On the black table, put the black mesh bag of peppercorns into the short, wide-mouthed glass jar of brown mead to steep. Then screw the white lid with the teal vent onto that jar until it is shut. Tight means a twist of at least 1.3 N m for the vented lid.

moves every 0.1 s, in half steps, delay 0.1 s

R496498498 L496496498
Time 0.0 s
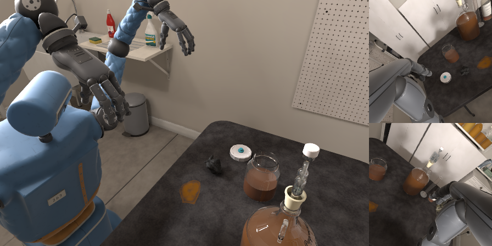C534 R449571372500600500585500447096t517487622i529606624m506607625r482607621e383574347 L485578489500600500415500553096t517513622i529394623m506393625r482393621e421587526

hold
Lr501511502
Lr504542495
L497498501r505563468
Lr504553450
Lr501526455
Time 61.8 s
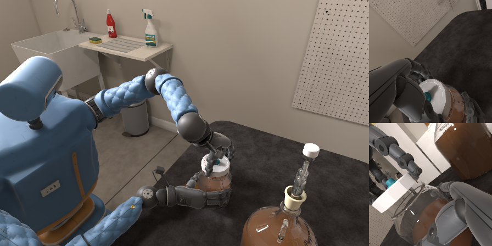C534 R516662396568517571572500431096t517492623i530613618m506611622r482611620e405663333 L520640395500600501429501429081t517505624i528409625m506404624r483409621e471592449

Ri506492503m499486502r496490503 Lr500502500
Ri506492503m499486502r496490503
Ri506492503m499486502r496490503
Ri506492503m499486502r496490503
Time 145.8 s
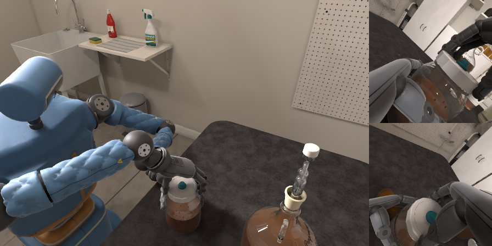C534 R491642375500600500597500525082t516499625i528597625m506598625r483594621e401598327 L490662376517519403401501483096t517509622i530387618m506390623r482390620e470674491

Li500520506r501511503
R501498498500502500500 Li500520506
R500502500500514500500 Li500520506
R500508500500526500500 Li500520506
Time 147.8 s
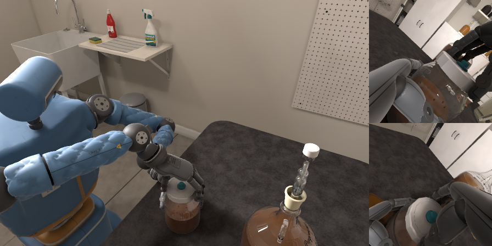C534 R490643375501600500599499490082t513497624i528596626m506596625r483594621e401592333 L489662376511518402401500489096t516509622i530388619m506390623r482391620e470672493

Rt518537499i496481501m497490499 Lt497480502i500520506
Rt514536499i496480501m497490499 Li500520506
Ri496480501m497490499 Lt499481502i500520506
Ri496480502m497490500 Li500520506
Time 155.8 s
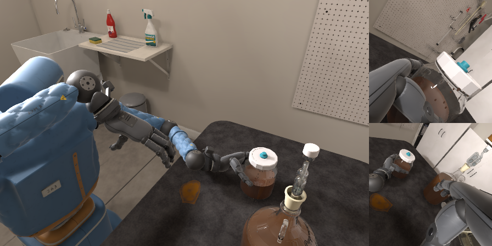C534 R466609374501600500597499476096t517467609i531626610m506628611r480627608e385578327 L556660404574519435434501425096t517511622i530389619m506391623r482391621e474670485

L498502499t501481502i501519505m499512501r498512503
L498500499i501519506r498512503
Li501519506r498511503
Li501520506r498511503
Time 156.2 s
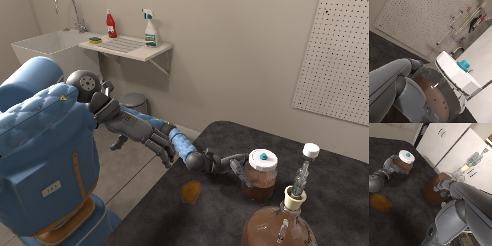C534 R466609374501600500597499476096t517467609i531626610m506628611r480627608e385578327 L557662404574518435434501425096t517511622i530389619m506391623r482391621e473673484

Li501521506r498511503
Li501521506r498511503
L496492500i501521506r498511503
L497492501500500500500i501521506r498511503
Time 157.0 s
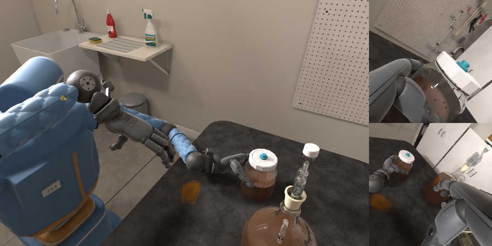C534 R466609374500600500597499476096t517467609i531626610m506628611r480627608e385578327 L557662404574518435434501425096t517511622i530388619m506391623r482391621e472673484

Lt501500500i500499500m500499500r500499500
Lt500501500m500499499r500499500
Lt500501500i500499499m500498499r500498499
Lt500501500i500499499m500498498r500498499
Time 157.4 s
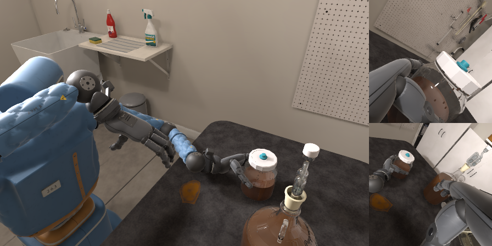C534 R466609375501600500597499476096t517467609i531626610m506628611r480627608e385578327 L556662404574518435434501425096t517514621i530385618m506389623r482390620e472673484

Lt501502500i500497498m500496498r500496498
Lt501508496i501489492m500491494r499493495
Lt501519490i502486488m500489492r499493494
Lt500519485i501488489m500488490r499490492
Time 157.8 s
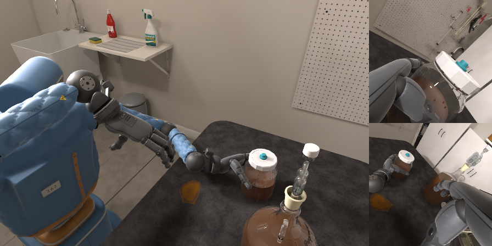C534 R466609374501600500597499476096t517467609i531626610m506628611r480627608e385578327 L556662404574518435434501425096t517518620i531381615m506385620r481386618e472673484

Lt500511490i501494495m500491492r499493494
Lt500502496m500496497r499493494
Lt500500499i500500501m500498499r499495495
Lt500504498m500496498r499493494
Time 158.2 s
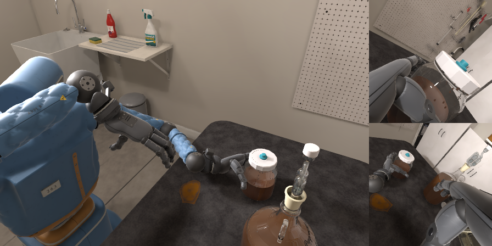C534 R466609374501600500597499476096t517467609i531626610m506628611r480627608e386578327 L556662404574518435434501425096t517533609i532370606m506373610r480375609e472673484

Lm500496497
hold
L497496501m500499499
L490496506
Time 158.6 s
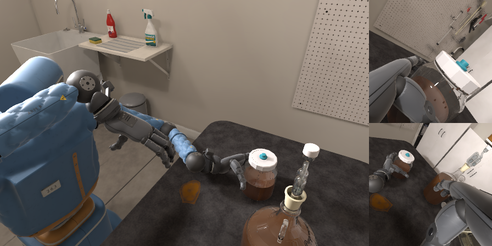C534 R466609374501600500597499476096t517467609i531626610m506628611r480627608e386578327 L556662404574518435434501425096t517536608i532370606m506369608r480370604e472673484

L481494515
L470492525
L459488533
L450482542e489494548
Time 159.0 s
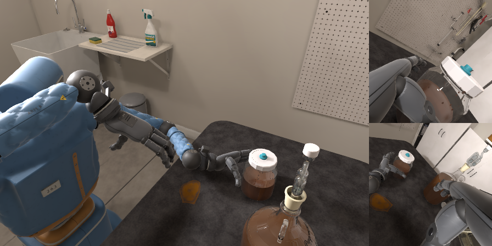C534 R466609375501600500597499477096t517467609i531626610m506628611r480627608e386578327 L552661408574518435434501425096t517536608i532370606m506369608r480369604e471673488

L443478547e488486556
L442470549e488484556
L443462547e488480552
L451462540e492478543
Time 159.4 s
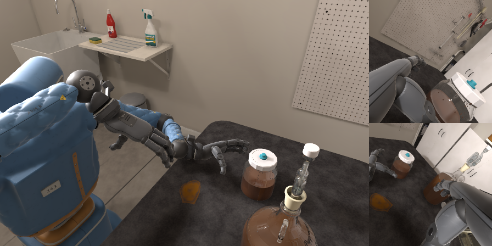C534 R466609375501600500597499476096t517467609i531626610m506628611r480627608e386578327 L540656419574518435434501425096t517536608i532370606m506369608r480369604e468671500

L459460533
L468468524
L478474518
L486484511
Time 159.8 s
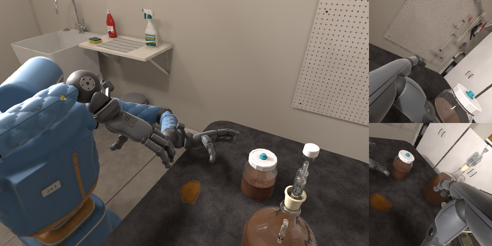C534 R466609374501600500597499476096t517467609i531626610m506628611r480627608e386578327 L532650425574518435434501425096t517536608i532370606m506369608r480369604e467666509

hold
hold
hold
hold
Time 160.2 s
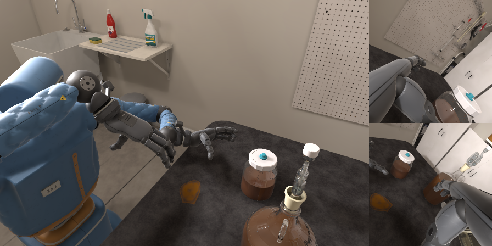C534 R466609374501600500597499476096t517467609i531626610m506628611r480627608e386578327 L531649426574518435434501425096t517536608i532370606m506369608r480369604e466665510

hold
hold
hold
hold
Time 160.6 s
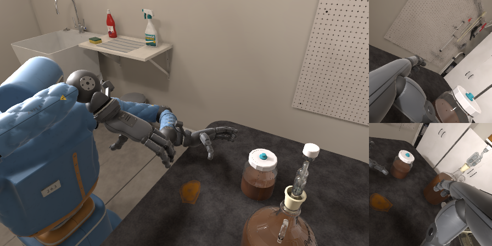C534 R466609375501600500597499477096t517467609i531626610m506628611r480627608e386578327 L531649426574518435434501425096t517536608i532370606m506369608r480369604e466665510

hold
hold
hold
hold
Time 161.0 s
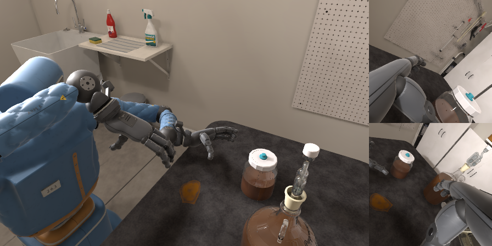C534 R466609375501600500597499477096t517467609i531626610m506628611r480627608e386578327 L531649426574518435434501425096t517536608i532370606m506369608r480369604e466665510

hold
hold
hold
hold
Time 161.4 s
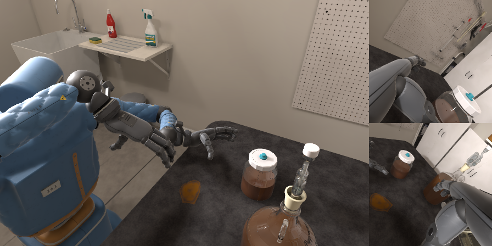C534 R466609375501600500597499476096t517467609i531626610m506628611r480627608e386578327 L531649426574518435434501425096t517536608i532370606m506369608r480369604e466665510

done
